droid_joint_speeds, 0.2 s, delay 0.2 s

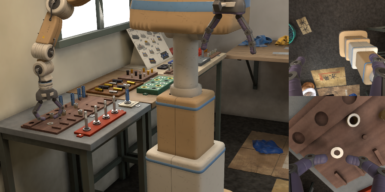R joints 43 58 -109 59 -25 6 -49, 227 -553 18, 0 0 -100, -84 54 0, 32, tips 0 -25 130, 0 24 131. L joints 117 48 -102 133 -84 19 -95, 294 284 415, 0 0 -100, 0 -100 0, 126, tips 0 75 146, 0 -74 147. Torso joints 732. Base. Camera 1383 713 641, -79 -53 -30, -54 84 -3

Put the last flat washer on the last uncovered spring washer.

[-0.09, -0.15, 0.00, -0.25, 0.06, 0.10, 0.00, 0.74, 0.000, 0.000, 0.000, 0.000, 0.000, 0.000, 0.00, 0.00, 0.00, 0.00, 0.00, 0.00, 0.00, 0.00, 0.000, 0.000, 0.000, 0.000, 0.000, 0.000, 0.000, 0.000, 0.000, 0.00]
